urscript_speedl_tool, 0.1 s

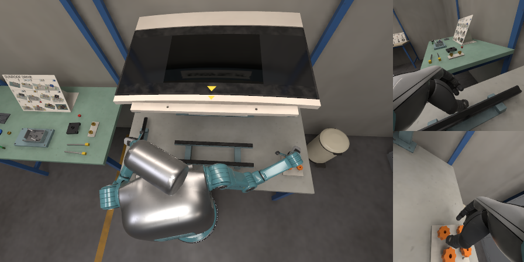R 499 1243 403, 0 100 -1, 69 0 73, 28, tips 15 17 125, 16 77 126, 6 43 74. L -522 1202 537, 3 85 53, 100 1 -7, 23, tips 15 -28 124, 22 -66 125, 4 -65 126. Base. Camera 1336, -7 90 43, 100 8 0

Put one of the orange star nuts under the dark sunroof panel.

speedl(in_tool([0.000, 0.000, 0.000, 0.00, 0.00, 0.00]), a=5) # right
rq_move(180) # right
set_thumb([0.000, 0.000, 0.000]) # right
set_index([0.000, 0.000, 0.000]) # right
set_middle([0.000, 0.000, 0.000]) # right
speedl(in_tool([0.000, 0.000, 0.000, 0.00, 0.00, 0.00]), a=5) # left
rq_move(194) # left
set_thumb([0.000, 0.000, 0.000]) # left
set_index([0.000, 0.000, 0.000]) # left
set_middle([0.000, 0.000, 0.000]) # left
set_base([0.000, 0.000, 0.00])
